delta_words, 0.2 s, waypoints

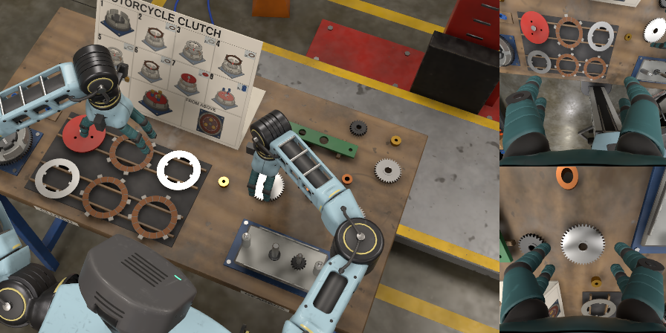R 59 1404 669, 0 100 0, -37 0 -93, 89, tips 19 -53 131, 19 53 131, -19 52 131, -19 -52 131. L -253 1159 646, 0 100 0, 96 0 -28, 112, tips 19 66 131, 19 -66 131, -19 -66 131, -19 66 131. Base. Camera 1466, 1 90 44, 100 -1 0

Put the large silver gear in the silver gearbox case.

R right 0 tipaway 0 open 1t500500500i500501500m500500499r500500499 L right 0 B500500500
